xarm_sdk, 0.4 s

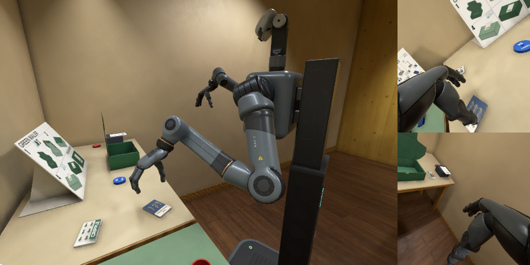R 552 -175 305, 0 0 -100, 100 0 0, 96, tips 17 -13 122, 29 106 123, 6 107 125, -18 107 121. L 326 460 99, 0 -1 -100, -37 -93 1, 80, tips 17 1 124, 28 -95 125, 6 -95 125, -17 -95 121. Base. Camera -185 811 440, 60 -76 -25, -78 -62 -1
right.set_servo_cartesian([551.8, -175.4, 305.4, -180.0, 0.0, 90.0])
right.set_gripper_position(850)
right.move_thumb(16.8, -12.7, 121.9)
right.move_index(29.1, 105.9, 123.5)
right.move_middle(5.6, 107.0, 124.6)
right.move_ring(-18.0, 106.8, 121.1)
left.set_servo_cartesian([325.9, 459.8, 99.1, 179.6, -0.3, -21.8])
left.set_gripper_position(704)
left.move_thumb(16.7, 1.3, 124.0)
left.move_index(27.9, -94.5, 125.0)
left.move_middle(5.6, -94.9, 124.8)
left.move_ring(-16.9, -95.3, 120.6)
base.move(0.0, 0.0, 0.0)

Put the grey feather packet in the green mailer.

right.set_servo_cartesian([552.0, -175.3, 305.0, -180.0, 0.0, 90.0])
left.set_servo_cartesian([302.8, 459.9, 85.9, 179.6, 0.1, -4.8])
left.set_gripper_position(703)
left.move_thumb(16.9, 0.9, 124.0)
left.move_index(27.9, -94.1, 124.9)
left.move_middle(5.6, -95.1, 124.8)
left.move_ring(-16.7, -94.8, 120.8)
